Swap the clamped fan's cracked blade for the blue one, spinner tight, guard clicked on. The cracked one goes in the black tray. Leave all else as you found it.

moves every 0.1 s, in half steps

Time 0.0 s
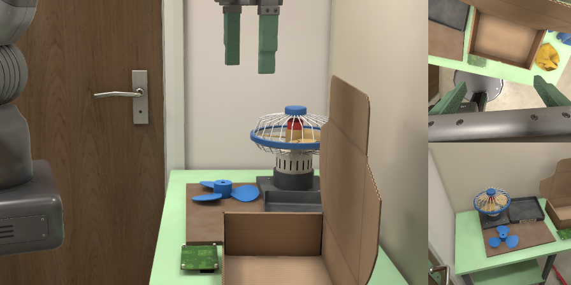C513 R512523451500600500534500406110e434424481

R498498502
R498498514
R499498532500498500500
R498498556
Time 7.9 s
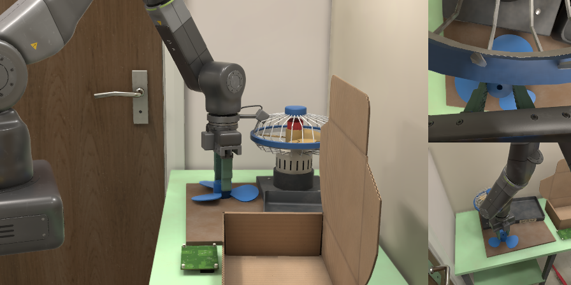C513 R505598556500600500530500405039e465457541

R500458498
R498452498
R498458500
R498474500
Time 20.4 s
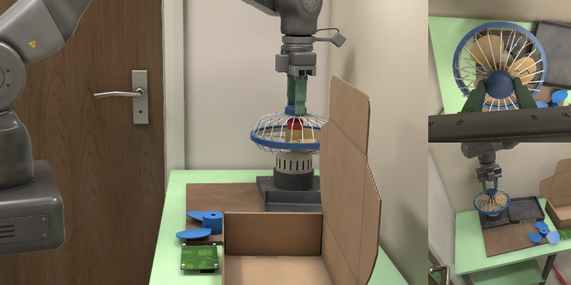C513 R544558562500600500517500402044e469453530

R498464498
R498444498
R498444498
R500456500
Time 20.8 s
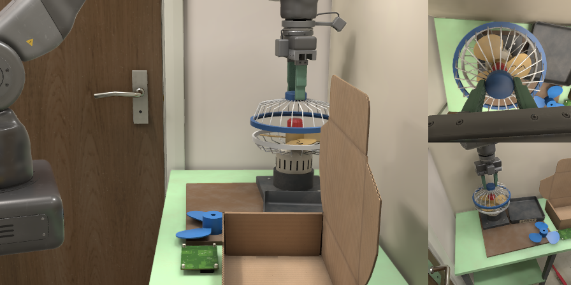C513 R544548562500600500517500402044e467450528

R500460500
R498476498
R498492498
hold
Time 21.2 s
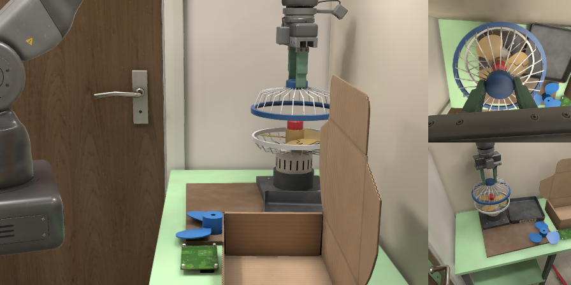C513 R544543562500600500517500402044e466449527

hold
R482482495500512500500
R467464493500526500500
R445446490500530498500
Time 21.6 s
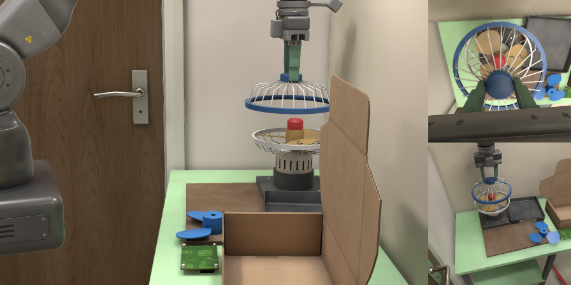C513 R540538561500600500505500400044e462446526

R431438488500528500500
R417436486500528500500
R411446485500530502500
R405462484500530502500
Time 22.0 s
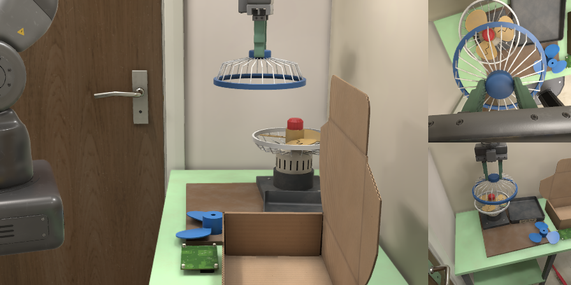C513 R521526559500600500483500402044e447434519

R401486483500528500500
R405520484500528500500
R417550486500528500500
R435574490500528502500
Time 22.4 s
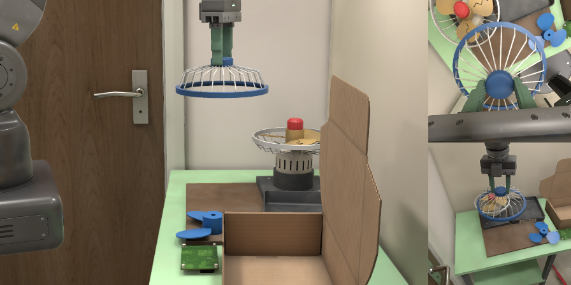C513 R502533556501600500462500408044e435428513

R451588493502530502500
R465596493502530500500
R473598494500528500500
R478602497500528500500
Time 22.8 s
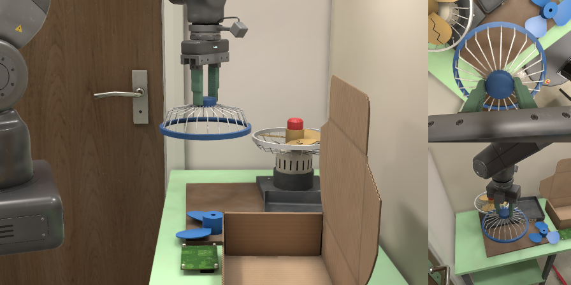C513 R495554555500600500442500418044e438430518

R484602498500530500500
R490602497500530500500
R492600497500528500500
R494586497502528500500
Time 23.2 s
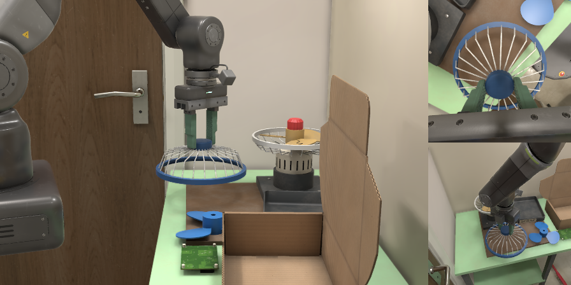C513 R493577554500600500426499433044e448439530

R496568499502528498500
R498548498500526498500
R498532498500524500500
R498524498500514500500
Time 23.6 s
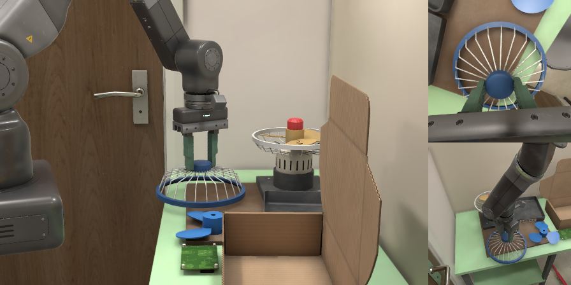C513 R493587554500600500414500449044e453446536

R498520498
hold
hold
R498504498500500500522
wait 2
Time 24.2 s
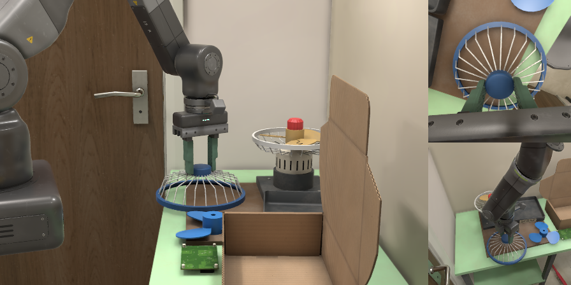C513 R493589554500600500414500449044e455447538

hold
hold
hold
hold
hold
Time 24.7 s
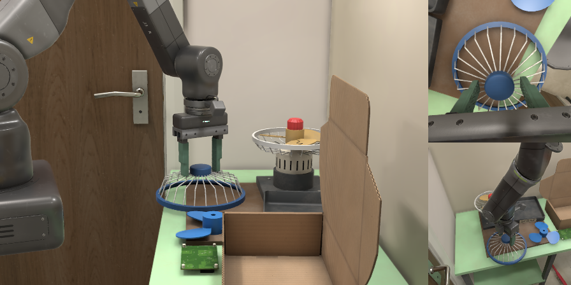C513 R493590554500600500414500449066e455448538

R500480500500502500483
R502460500500508500500
R512438500502520500500
R526424502500532500500
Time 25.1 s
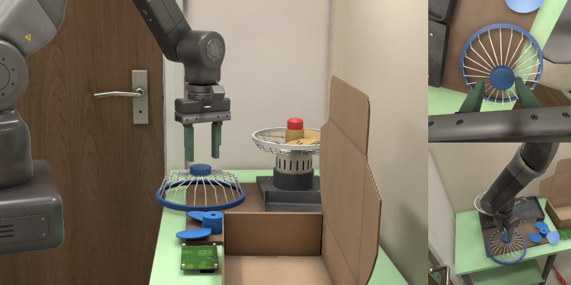C513 R495580555500600500409500459049e452443534

R546420505500538500500
R564428507500538500500
R577438509500538500500
R585446513500538500500
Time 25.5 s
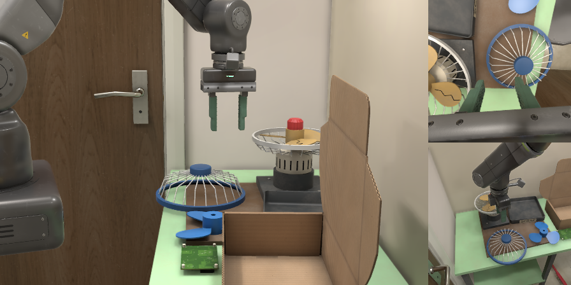C513 R510565557500600500401500487049e451440527

R589456513500538500500
R591464513500538500500
R595472514500538498500
R595482514500538498500
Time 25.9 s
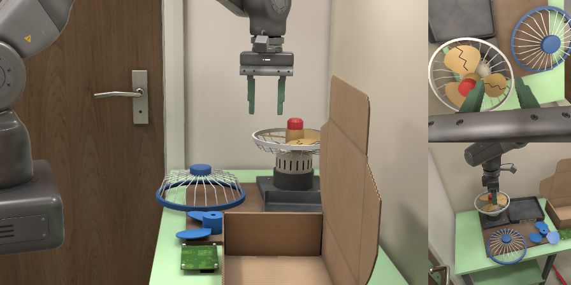C513 R530558560500600500401500516049e460445527

R585496511500538500500
R573510509500536500500
R546524507500528498500
R518532503500520498500
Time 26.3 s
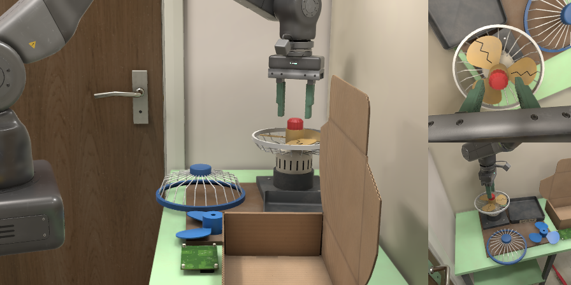C513 R544561562500600500408500539049e470454530

R502532498
R500526498500508498500
R498516500500534500500
R498504500500558500500
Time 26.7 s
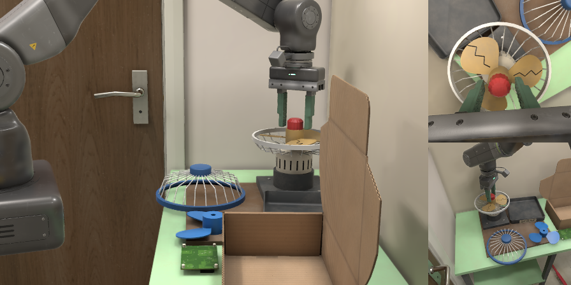C513 R544566562500600500418500557049e472457532

R498498498500544500500
hold
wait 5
R498498498500500500460
R498498498500500500460
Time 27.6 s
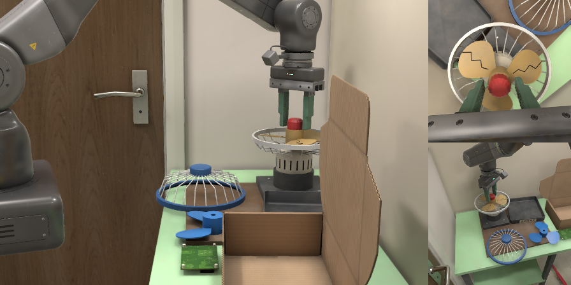C513 R544566562500600500426500567049e472457532

R498498498500500498460
hold
R498498500502500500460
R500498500502500500490
R500498500500500500490
R500498500500500500490
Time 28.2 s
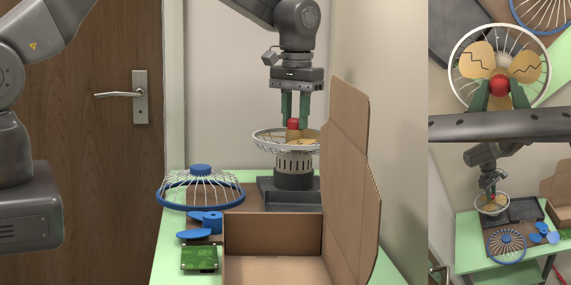C513 R544566562500600500426500567032e472457532

hold
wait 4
R498498500500454500500
R498498500500408500500
R498498500500392500500
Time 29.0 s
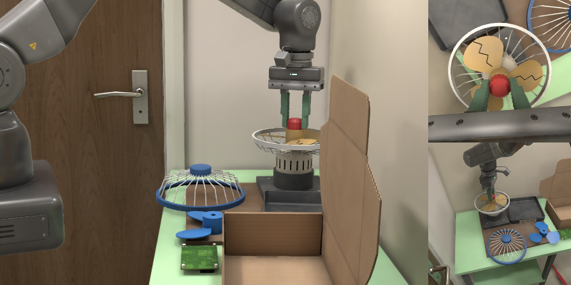C513 R544566562500600500404500529032e472457532

R498498500500390500500
R498498500500390500500
R498498500500390500500
R498498500500390500500
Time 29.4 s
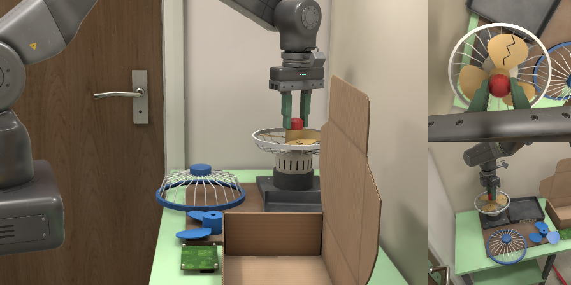C513 R544566562500600500409500458032e472456532

R498498500500390500500
R498498500500390500500
R496498499500390500500
R496498499500390500500
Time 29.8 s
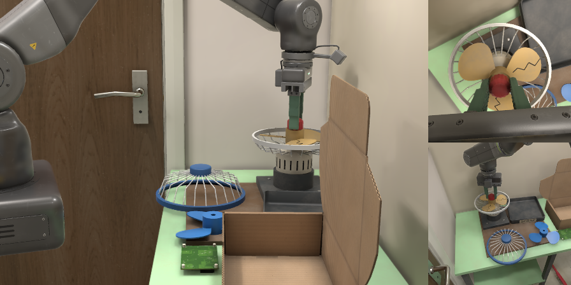C513 R544566562500600501480500402032e472457532

R496498499500390500500
R496498499500390500500
R496498497500390498500
R496498497500390498500
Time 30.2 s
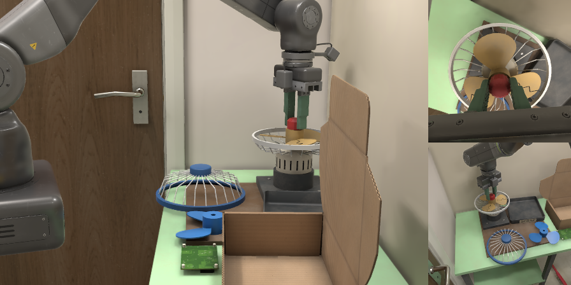C513 R544566562500600501559500419032e472457532

R496498497500390500500
R496498497500390500500
R496498497500390498500
R498498498500390498500
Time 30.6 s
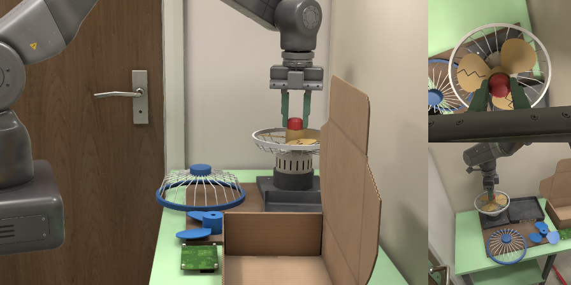C513 R544566562500600500599500490032e472457532

R498498498500390498500
R498498498500390498500
R498498498500390498500
R498498498500390498500
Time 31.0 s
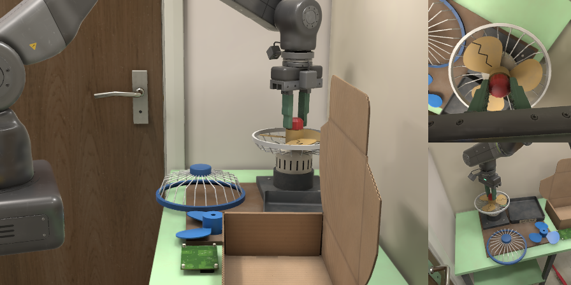C513 R544566562500600500575500567032e472457532

R498498498500390498500
R498498498500390498500
R500498498500390498500
R500498498502390498500
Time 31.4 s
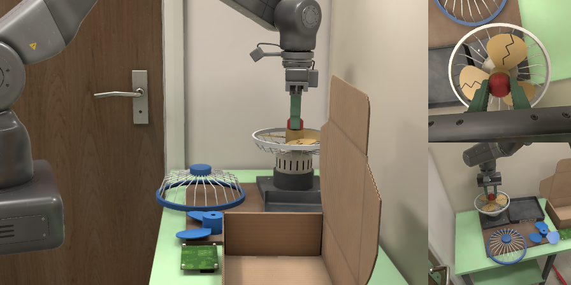C513 R544566562500600500501500600032e472457532

R500498498502396498511
R500498498502436498500
R500498500502478500500
hold
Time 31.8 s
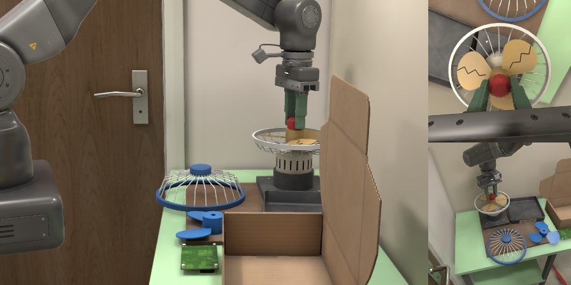C513 R544566562500600500462500593042e472457532

hold
hold
R498498498500508498500
R498498498500546498500
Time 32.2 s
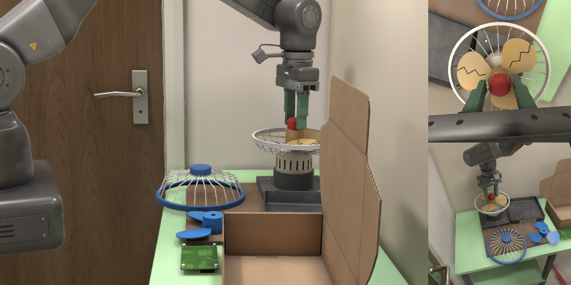C513 R544566562500600500465500594043e472457532

R498498498500586500500
R498498498500606500500
R498500500500610500500
R498498500502610500500
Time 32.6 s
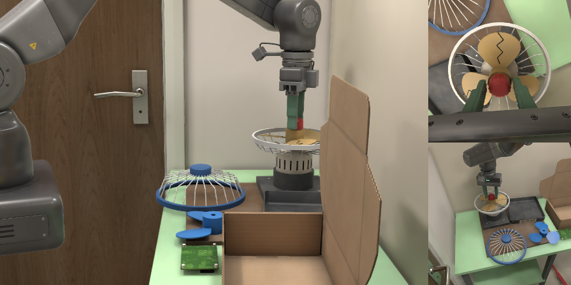C513 R544566562500600500546500589043e472456532

R498498498502608500500
R498498498500608500500
R498500500500610500500
R498498500500610500500
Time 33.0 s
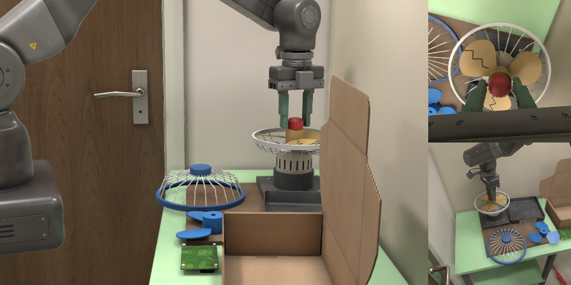C513 R544566562500600500596500527043e472456532

R498498498500610500500
R500498498500610500500
R498498498502608500500
R498498498502608500500
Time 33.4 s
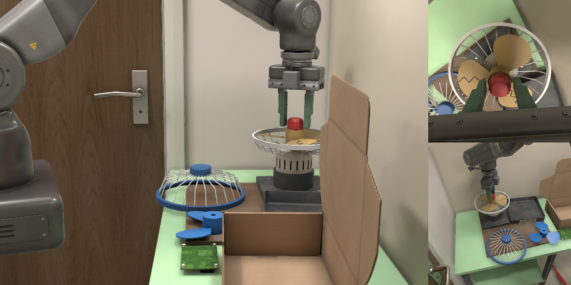C513 R544566562500600500585500447043e472456532

R498498498500610500500
R500500500500610500500
R498500500500610500500
R498498498502610500500
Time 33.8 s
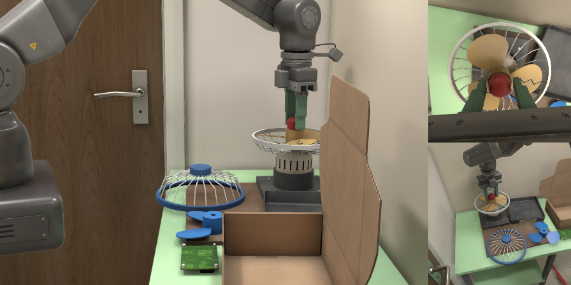C513 R544566562500600500518500402043e472457532

R498498498502608500500
R498498498500608500500
R498498500500610500500
R498498500502610500500
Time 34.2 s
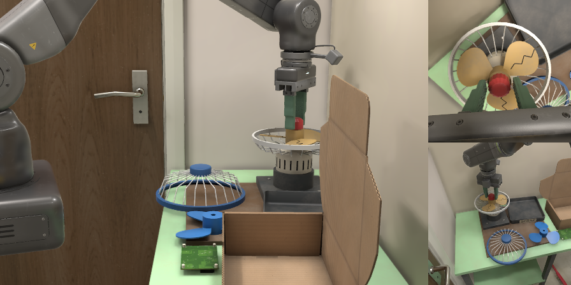C513 R544566562500600500440500420043e472456532

R498498498502610500500
R498498498500610500500
R500498498500608500500
R500498500500608500500
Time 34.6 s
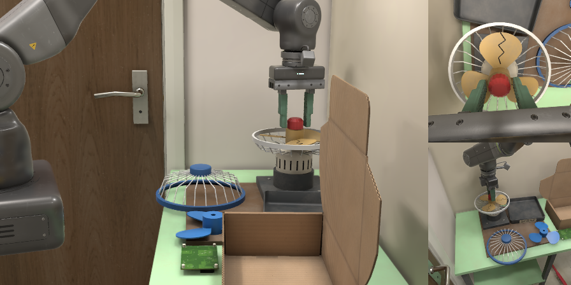C513 R544566562500600500401500490043e472456532

R498498498500610500500
R498498498500610500500
R498498498502602500500
R498500500502562500500
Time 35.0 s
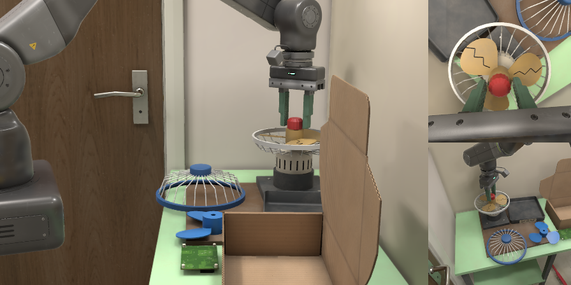C513 R544566562500600501421500561043e472457532

R498498500500522500500
hold
R498498498500500500460
R498500498500500500460
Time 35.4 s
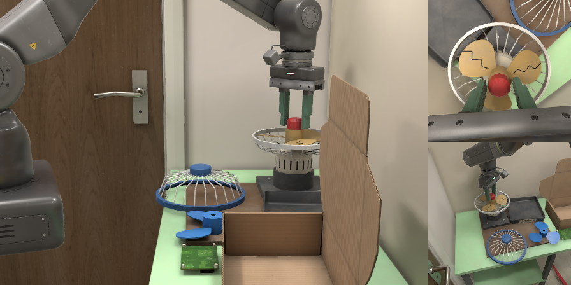C513 R544566562500600500424500565042e472457532

R498498498500500500460
R498498498500498500467
hold
hold
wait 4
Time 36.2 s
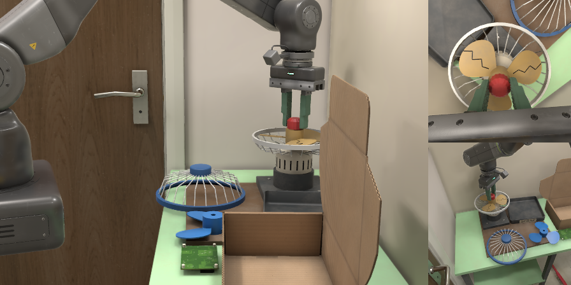C513 R544566562500600500423500564032e472457532

R498498500500456500500
R498498500500408498500
R498498500500392498500
R498498498500392500500
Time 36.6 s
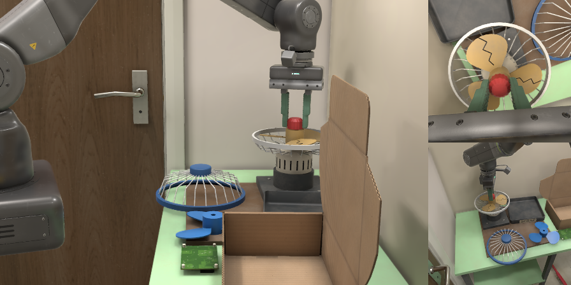C513 R544566562500600500401500516032e472457532

R498498498500390498500
R498498498500390498500
R498498498500392500500
R498498500500390498500
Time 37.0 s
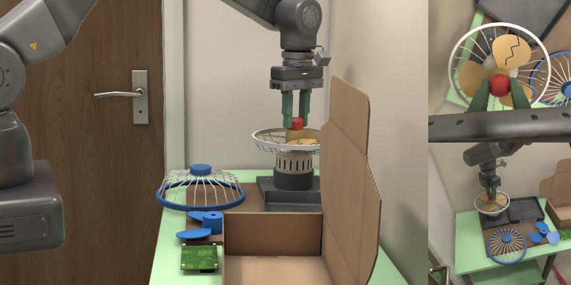C513 R544566562500600500422500438032e472457532

R498498500500390498500
R498498500500390500500
R498498498500390498500
R498498498500392498500
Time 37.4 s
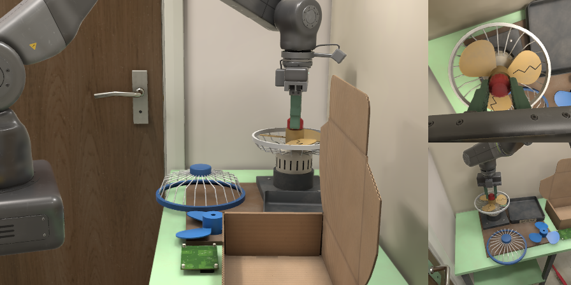C513 R544566562500600500493500400032e472457532

R498498498500392500500
R498498498500390500500
R498498498500390500500
R498498498500390500500
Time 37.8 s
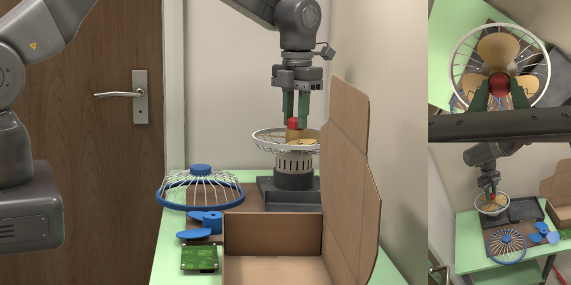C513 R544565562500600500561500421032e472456532

R498498498500392500500
R498498498500392500500
R498498498500390500500
R498498498500390500500
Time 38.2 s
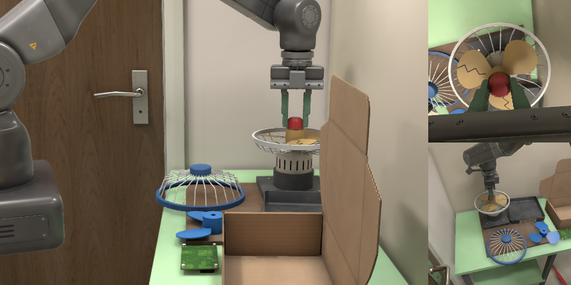C513 R544565562500600500600500501032e472456532

R498498498500390500500
R498498498500390500500
R498498498500392500500
R498498498500392500500
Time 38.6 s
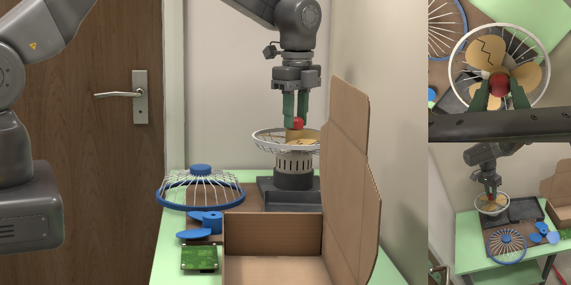C513 R544565562500600500574500567032e472456531

R498498498500390500500
R498498498500390500500
R498498498500390500500
R498498498500398498511
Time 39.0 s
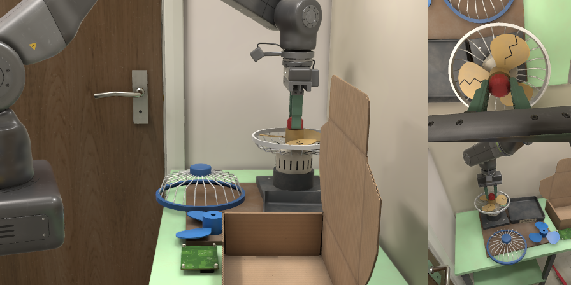C513 R544565562500600500490500600032e472456531

R498498498500436498500
hold
hold
R498498500500508500500
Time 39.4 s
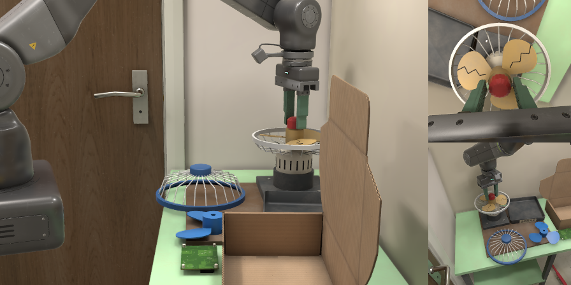C513 R544565562500600500463500593043e472456531

R500498500500546500500
R500498500500588500500
R498498498500606500500
R498498498500608500500
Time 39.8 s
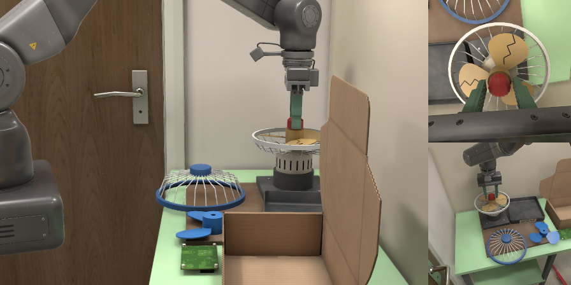C513 R544565562500600500516500599043e472456532

R498498498500608500500
R498500498500610500500
R498500500500610500500
R498498500500610500500
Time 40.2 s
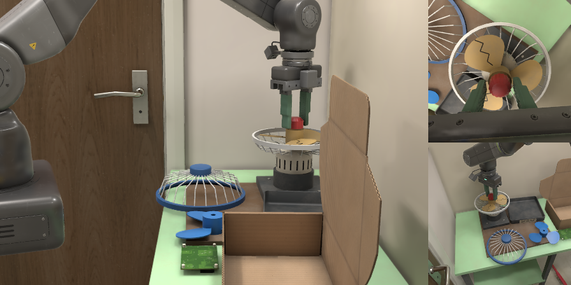C513 R544565562500600500578500563043e472456532

R498498498500610500500
R498498498500608500500
R498498498502608500500
R498498500502610500500
